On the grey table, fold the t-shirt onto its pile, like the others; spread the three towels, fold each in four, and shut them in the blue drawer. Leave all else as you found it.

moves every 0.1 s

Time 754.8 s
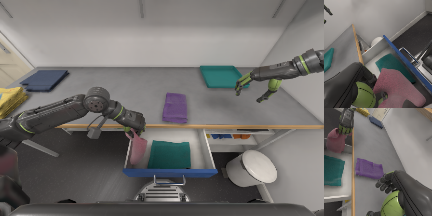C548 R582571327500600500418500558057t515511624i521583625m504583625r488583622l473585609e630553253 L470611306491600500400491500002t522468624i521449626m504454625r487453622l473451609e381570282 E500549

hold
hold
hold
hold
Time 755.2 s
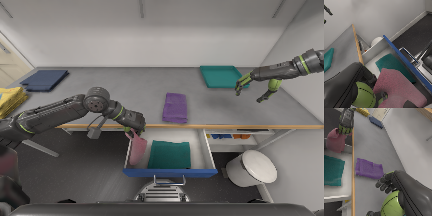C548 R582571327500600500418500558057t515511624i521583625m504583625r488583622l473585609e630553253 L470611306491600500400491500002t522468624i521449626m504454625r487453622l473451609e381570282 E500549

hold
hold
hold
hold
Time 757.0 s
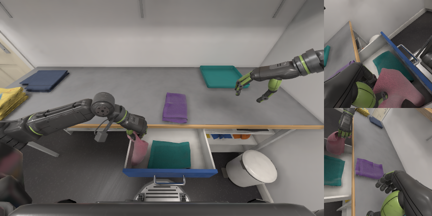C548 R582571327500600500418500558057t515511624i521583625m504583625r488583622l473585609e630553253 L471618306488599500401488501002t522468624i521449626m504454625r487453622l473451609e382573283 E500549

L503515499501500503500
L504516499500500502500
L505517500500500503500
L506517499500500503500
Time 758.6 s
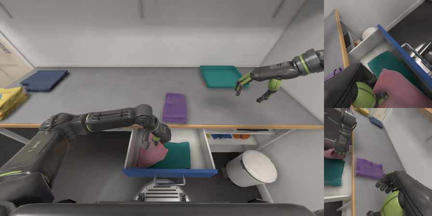C548 R582572327500600500418500558057t515511624i521583625m504583625r488583622l473585609e629553253 L495634306474597500403474501002t522468624i521450626m504454625r487453622l473451609e408585299 E500549

L512506499500500501500
L511508499501500501500
L510508499
L508507499500500501500
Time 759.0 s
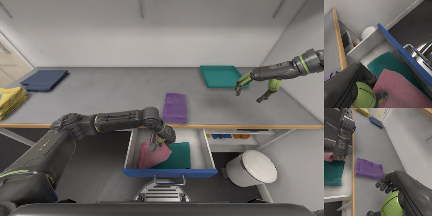C548 R582571327500600500418500558057t515511624i521583625m504583625r488583622l473585609e629553253 L500638306473596501404473501002t522468624i521450626m504454625r487453622l473451609e414587301 E500549

L504504499
L501501499
hold
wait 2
L505501499
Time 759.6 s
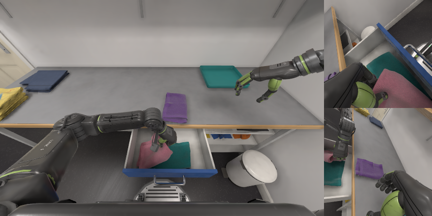C548 R582571327500600500418500558057t515511624i521583625m504583625r488583622l473585609e629553253 L501639306473596500404473501002t522468624i521450626m504455625r487453622l473451609e416588301 E500549

L510503499e512499505
L513504499500500501500
L515504500
L516506499
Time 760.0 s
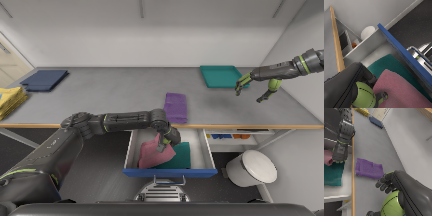C549 R582571327500600500418500558057t515511624i521583625m504583625r488583622l473585609e629553253 L507641306472596500404472501002t522468624i521449626m504455625r487453622l473451609e422588303 E500549

L516507499
L517507499500500501500
L518508499
L519510499
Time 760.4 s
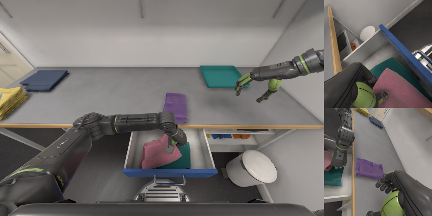C548 R582571327500600500418500558057t515511624i521583625m504583625r488583622l473585609e629553253 L514644306471596500404471501002t522468624i521449626m504454625r487453622l473451609e430590304 E500549

L519512499
L519513499500499501500
L519513499
L517514499
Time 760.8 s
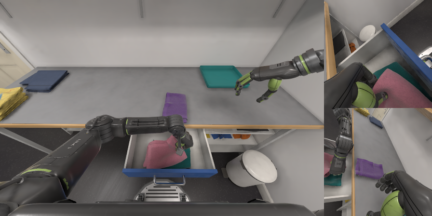C548 R582571327500600500418500558057t515511624i521583625m504583625r488583622l473585609e629553253 L523650306470595500405470500002t522468624i521449626m504454625r487453622l473451609e439593303 E500549

L514514499
L510513500
L508512500
L506511499
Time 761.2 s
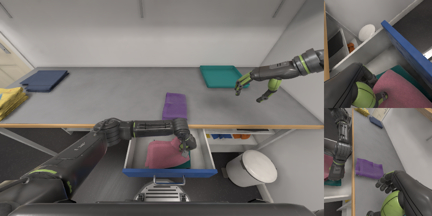C548 R582571327500600500418500558057t515511624i521583625m504583625r488583622l473585609e629553253 L528657306470595500405470500002t522468624i521449626m504454625r487453622l473451609e445596301 E500549

L505511499
L503510499500500501500
L502509499
L502508499
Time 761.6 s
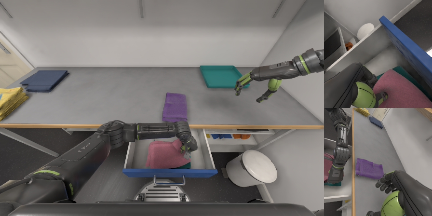C548 R582571327500600500418500558057t515511624i521583625m504583625r488583622l473585609e629553253 L530662306469595500405469500002t522468624i521449626m504454625r487453622l473451609e448598300 E500549

L501507499
L499504500
hold
hold
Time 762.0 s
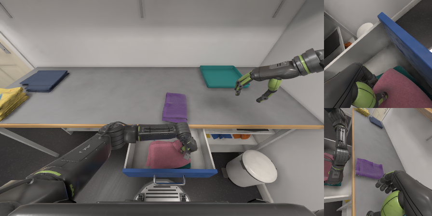C548 R582571327500600500418500558057t515511624i521583625m504583625r488583622l473585609e629553253 L531664306469595500405469500002t522468624i521449626m504454625r487453622l473451609e448599299 E500549

L499499499
hold
Lt500458478i496527485m501511493l499500500
Lt498470487i498514493m500499498r499491502l497492502
Lt494498499i500487501m499475503r499479502l496477503
Lt493522501i500470500m500466501r499465500l499469501
Lt494528501i501472499m501471500r501474499l502471498
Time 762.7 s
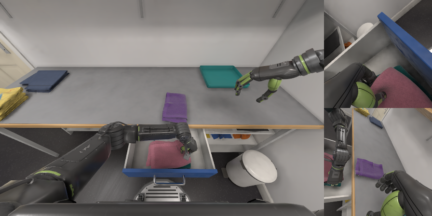C548 R582571327500600500418500558057t515511624i521583625m504583625r488583622l473585609e629553253 L531664306469595500405469500020t517470624i521436627m503433627r486433624l469430612e448599299 E500549

Lt497528500i501475498m501483498r502486499l503483497
Lt499511500i500489499m500491499r501492499l502491498
Lt500501500i500497500l501497499
Li500501500
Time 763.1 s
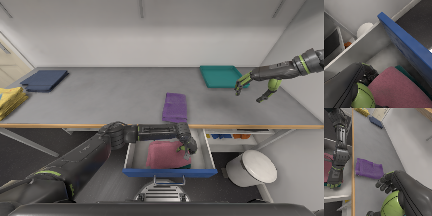C548 R582571327500600500418500558057t515511624i521583625m504583625r488583622l473585609e629553253 L531664306469595500405469500065t514494625i521413625m504415625r487415622l472412609e448599299 E500549

hold
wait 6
L500498499
hold
hold
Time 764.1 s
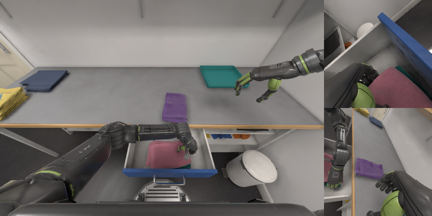C548 R582571327500600500418500558057t515511624i521583625m504583625r488583622l473585609e629553253 L531664306469595500405469500063t515492625i521415625m504415625r487414622l472412609e449599299 E500549

hold
L500499499500500499500
L501498499500500498500
L501498500501500497500
L502498500501500497500
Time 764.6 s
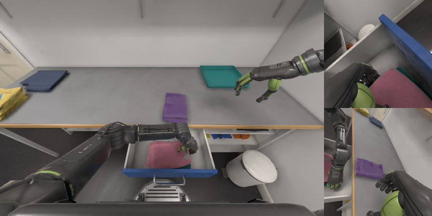C548 R582571327500600500418500558057t515511624i521583625m504583625r488583622l473585609e629553253 L532664306472596500404472500063t515492625i521415625m504415625r487414622l472412609e448599299 E500549

L503497499500500497500
L504497499500500497500
L504498499500500497500
L505499499500500497500
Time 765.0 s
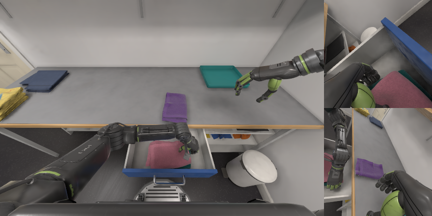C548 R582571327500600500418500558057t515511624i521583625m504583625r488583622l473585609e629553253 L534663306476597500403476500063t515492625i521415625m504415625r487414622l472412609e447600299 E500549

L505499499500500497500
L506498499500500497500
L506498499500500496500
L504498499500500497500
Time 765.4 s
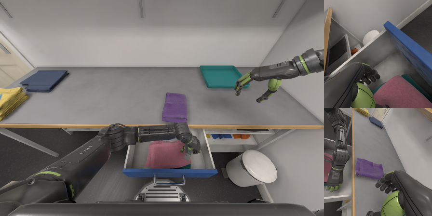C548 R582571327500600500418500558057t515511624i521583625m504583625r488583622l473585609e629553253 L537663306481598500402481500063t515492625i521415625m504415625r487414622l472412609e448600298 E500549

L502497500500500497500
L501491500500500497500
L499484499500500498500
L498477499500500498500
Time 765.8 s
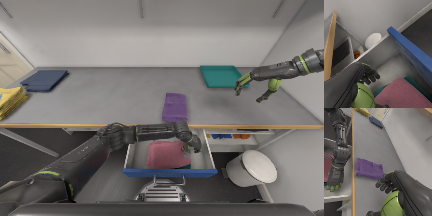C548 R582571327500600500418500558057t515511624i521583625m504583625r488583622l473585609e629553253 L538658306484599500401484500063t515492625i521415625m504415625r487414622l472412609e447600298 E500549

L497472499500500498500e494488508
L496471499501500498500
L494472499500500497500
L489473499500500496500
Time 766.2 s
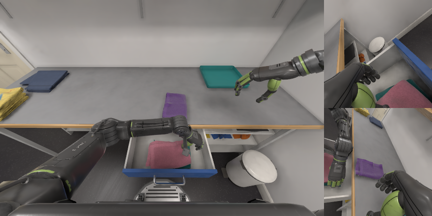C548 R582572327500600500418500558057t515511624i521583625m504583625r488583622l473585609e629553253 L536646306489599500401489500063t515492625i521415625m504415625r487414622l472412609e443596301 E500549

L484473500500500496500
L480472500500501497500
L477472500500501497500
L475473500500500497500
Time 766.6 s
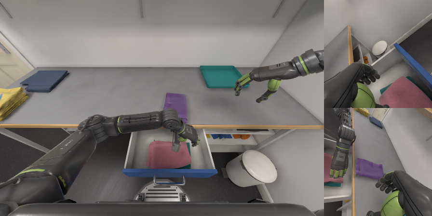C548 R582572327500600500418500558057t515511624i521583625m504583625r488583622l473585609e629553253 L527635306494600501400494501063t515492625i521415625m504415625r487414622l472412609e432593303 E500549

L473474500500500497500
L472475500500500497500
L472475499499500497500
L473476499499500498500
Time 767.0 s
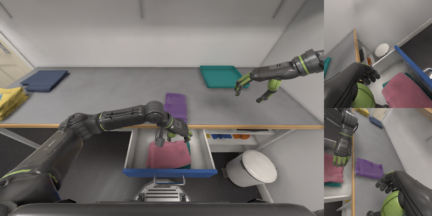C548 R582572327500600500418500558057t515511624i521583625m504583625r488583622l473585609e629553253 L515624306499600500400499501063t515492625i521415625m504415625r487414622l472412609e419589302 E500549

L476479500500500498500
L485487500
hold
hold
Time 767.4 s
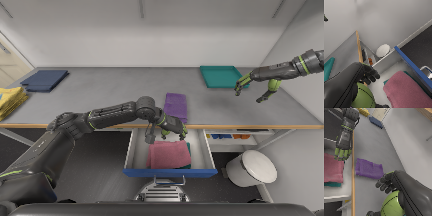C548 R582572327500600500418500558057t515511624i521583625m504583625r488583622l473585609e630553253 L511619307500600500400500500063t515492625i521415625m504415625r487414622l472412609e413586301 E500549

L500499499
R498500500 L498498499
R491503507500504500500 L490494500500499500500
R485508514500507499500 L480489501500497500500
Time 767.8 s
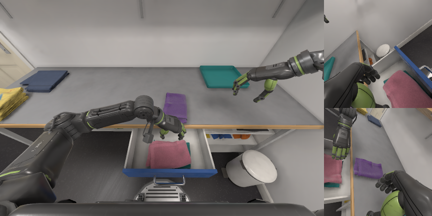C548 R580573330500600500421500561057t515511624i521583625m504583625r488583622l473585609e629553254 L508618307500600500400500499063t515492625i521415625m504415625r487414622l472412609e411585300 E500549

R480512519499509499500 L474486503500496500500
R479514521499510499500 L472485503500497500500
R478515523500511500500 L470484503500496500500
R477515524500512500500 L468483503500496500500
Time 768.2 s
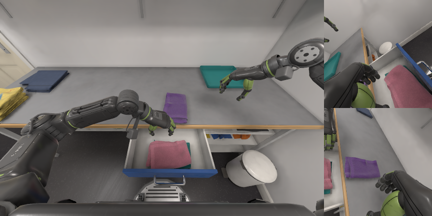C549 R571580340501600498431502573057t515511624i521583625m504583625r488583622l473585609e626555263 L496611309500600500400500493063t515492625i521415625m504415625r487414622l472412609e401581296 E500549

R475517525499513499500 L467481503500496500500e471483486
R473519527499513499500 L465481504500495500500
R473520529499514499500 L462481505500495500500
R473520530500515499500 L461480505500495500500
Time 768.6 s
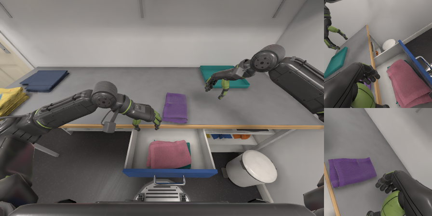C549 R560589352501600496448504585057t515511624i521583625m504583625r488583622l473585609e620559276 L480603311500600500401500486063t515492625i521415625m504415625r487414622l472412609e388574288 E500549

R472521530500515499500 L461480505500495500500
R471522531499514499500 L460480505500494500500
R472522531499514499500 L460480505500494500500
R473522531500514499500 L461481506500493500500
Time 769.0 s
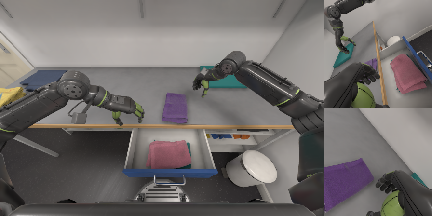C549 R548599366502600494468506594057t515511624i521583625m504583625r488583622l473585609e608563290 L463595314501600501403501477063t515492625i521415625m504415625r487414622l472412609e377567276 E500549

R473523530500514499500e467506528 L461481506499493501500
R474523529499513500500 L462481506499493501500
R475522529499513500500 L463482506500493500500
R476522528499513500500 L465483507500493500500
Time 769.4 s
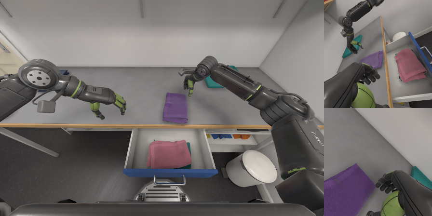C549 R537609380501600492487508599057t515511624i521583625m504583625r488583622l473585609e593566302 L446587317501600500406501466063t515492625i521415625m504415625r487414622l472412609e370561265 E500549

R478521526500512500500 L467485506500494500500
R480520525500511500500 L468485506500494500500
R482518523500510500500 L471486506500494501500
R483517521500509500500 L474488505500495501500
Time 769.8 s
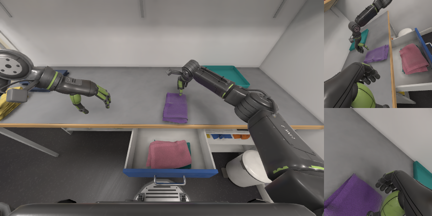C549 R528618391499600491504509600057t515511624i521583625m504583625r488583622l473585609e576569309 L432581320500600500409500458063t515492625i521415625m504415625r487414622l472412609e367558257 E500549

R485515519500509500500 L477488504500495500500
R487513516500508500500 L479490504500496500500
R493507508 L488494502
R499501502
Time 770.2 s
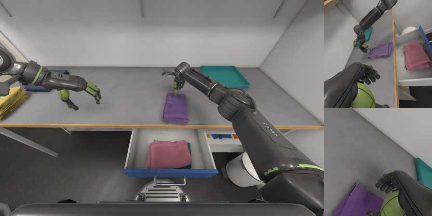C549 R523623396499600490512510599057t515511624i521583625m504583625r488583622l473585609e562569311 L425578322501600500411501454063t515492625i521415625m504415625r487414622l472412609e367556253 E500549

hold
R502499499500500500500
hold
hold
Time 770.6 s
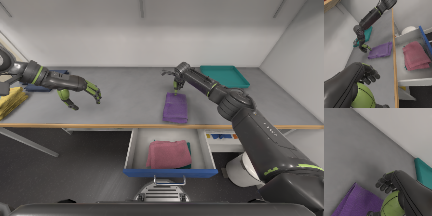C549 R523623397499600490512510599057t515511624i521583625m504583625r488583622l473585609e562569312 L425578322500600500411500454063t515492625i521415625m504415625r487414622l472412609e366556254 E500549

L500499499500499500500
hold
R503498498
R504498498
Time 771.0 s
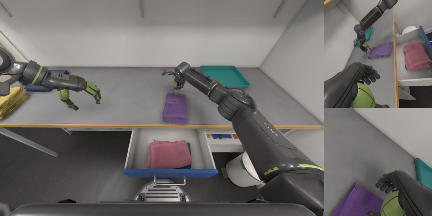C549 R523623396499600490512510599057t515511624i521583625m504583625r488583622l473585609e562569312 L425578322500600500412500453063t515492625i521415625m504415625r487414622l472412609e366556253 E500549

R503499499
hold
hold
hold
R502505500
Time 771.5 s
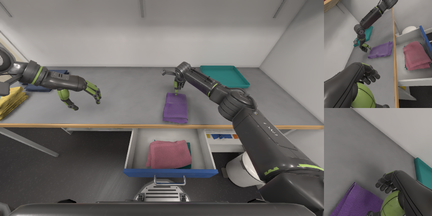C549 R524623397499600490512510599057t515511624i521583625m504583625r488583622l473585609e562569312 L425578322500600500412500453063t515492625i521415625m504415625r487414622l472412609e366556253 E500549

R503512502
R502515502500499500500
R501514500
R501513499
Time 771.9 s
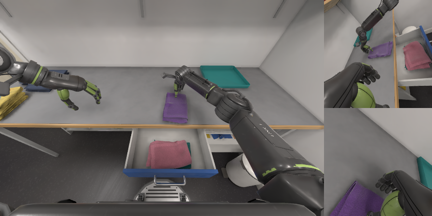C549 R524629398499599490511510599057t515511624i521583625m504583625r488583622l473585609e560572311 L425578322500600500412500453063t515492625i521415625m504415625r487414622l472412609e366556253 E500549

R501511499
R501509499
R501507499
R501505499
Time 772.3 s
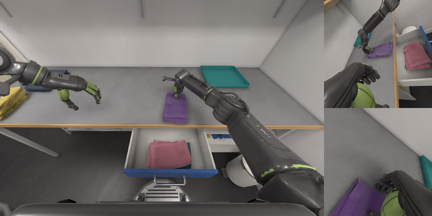C549 R524634398499600490511510599057t515510624i521583625m504583625r488583622l473585609e558574311 L425578322500600500412500453063t515492625i521415625m504415625r487414622l472412609e366556253 E500549

R501503498
hold
hold
R501502498t500506500i500495500m500495500r500495500l500494500
R501502497
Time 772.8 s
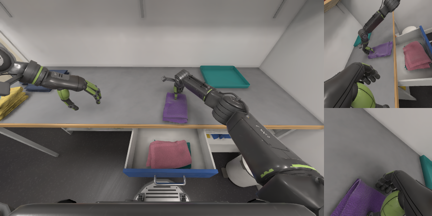C549 R524634398499599490511510599056t515511624i521582625m504582626r488582622l473584609e558574311 L425578322500600500412500453063t515492625i521415625m504415625r487414622l472412609e366556254 E500549

R501502496i500495500m500495500r500495500l500494500
R502502496500500500500t500505500i500495500m500495500r500495500l500494500
R501503496499500500500t500505500i500495500m500495500r500495500l500494500
R501503496i500495500m500495500r500494500l500494500
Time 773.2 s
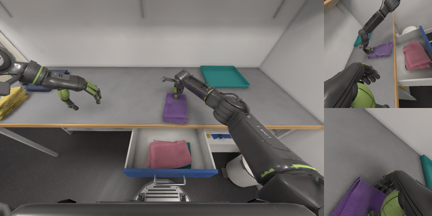C548 R524634397499599489511511599045t515515624i521575625m504575626r488575622l473575609e559574311 L425578322500600500412500453063t515492625i521415625m504415625r487414622l472412609e366556254 E500549

R501502496t500499501i500495500m500495500r500494500l500495500
R502502496499500500500i500495500m500495500r500494500l500495500
R502503496t501497500i500495500m500494500r500494500l500495500
R501503496499500500500i500495500m500494500r500494500l500495500
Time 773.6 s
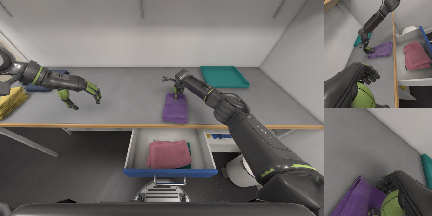C549 R524634396498599488511512599036t515518624i521569625m504569626r488568622l473569609e560574311 L425578322500600500412500453063t515492625i521415625m504415625r487414622l472412609e366556254 E500549

R501503495499500500500i500495500m500494500r500494500l500495500
R501502495498500500500i500495500m500494500r500494499l500495500
R501502495i500494500m500494500r500494499l500495500
R501502495499500500500i500494500m500494500r500494500l500495500
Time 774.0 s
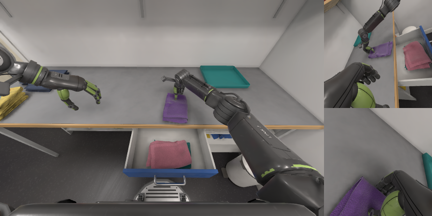C549 R524634395498599486511515598031t515517624i521563626m504562626r488561622l473563609e559574311 L425578322500600500412500453063t515492625i521415625m504415625r487414622l472412609e366556254 E500549

R501502495i500494500m500494500r500495500l500495500e502498500
R501501495i500494500m500494500r500495500l500495500
R501501495i500494500m500493499r500494500l500495500
R501502495i500493500m500493499r500495500l500495500
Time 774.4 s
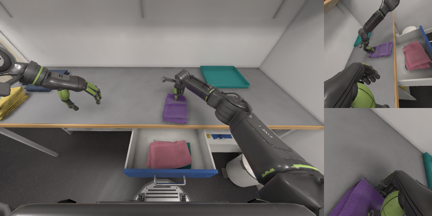C549 R524634394498599485511515598025t515516624i521557626m504555626r487555622l472557609e561574311 L425578322500600500412500453063t515492625i521415625m504415625r487414622l472412609e366556253 E500549

R500501495499500500500i500493499m500493499r500494500l500495500
R500501495i499492498m500494499r500494500l500495500
Rt500512500i499493498m500497499l500495500
Rt502531494i498486494m501494496
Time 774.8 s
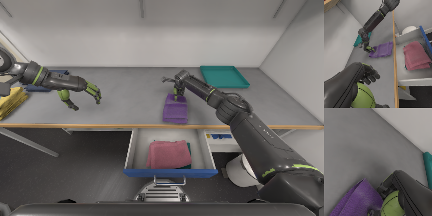C549 R523634393498599484511516598019t515515624i521549625m504549626r487548622l472551609e561574311 L425578322500600500412500453063t515492625i521415625m504415625r487414622l472412609e366556253 E500549

R501501497t504546484i497478489m501489493
Rt505548479i497476486m501487493r500499499
Rm501486494
Rt505544479
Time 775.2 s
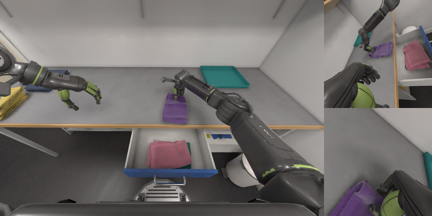C548 R523634393498599484511516598006t516526624i521546624m504547625r487547622l472549609e562574311 L425578322500600500412500453063t515492625i521415625m504415625r487414622l472412609e366556254 E500549

Rt505545478
Rt505546478
hold
Rt505546478
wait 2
Rt505546477
hold
R502499498501500500500
